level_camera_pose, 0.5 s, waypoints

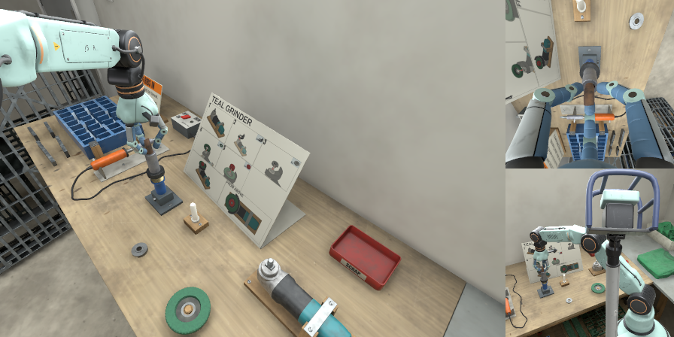R -279 439 596, 0 100 1, -97 0 -24, 25, tips 0 -20 147, 18 10 147, -18 11 147. Base. Camera 664, 1 66 75, 100 -1 0
R430610399500600501403500476025t500500500i500500500m500500500 B500500500

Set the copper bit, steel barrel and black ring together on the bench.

R430610399500600501403500476007t500509497i489493495m510494496
